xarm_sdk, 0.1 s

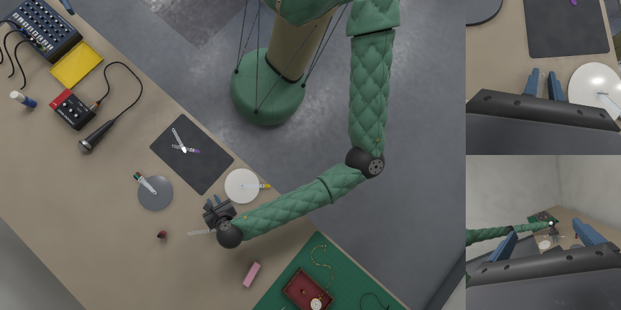R 675 -129 538, 23 97 -7, 97 -23 -3, 110. L 804 367 21, -15 -61 -78, -97 23 0, 20. Camera 773 435 1071, -14 -13 -98, -72 69 1
right.set_servo_cartesian([674.7, -128.9, 538.2, -158.2, -85.6, 54.8])
right.set_gripper_position(850)
left.set_servo_cartesian([803.9, 367.1, 20.7, 179.9, -39.1, -103.2])
left.set_gripper_position(151)

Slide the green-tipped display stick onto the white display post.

right.set_servo_cartesian([674.7, -128.7, 538.2, -158.4, -85.7, 55.0])
left.set_servo_cartesian([804.3, 367.0, 13.8, 180.0, -39.0, -103.3])
left.set_gripper_position(148)
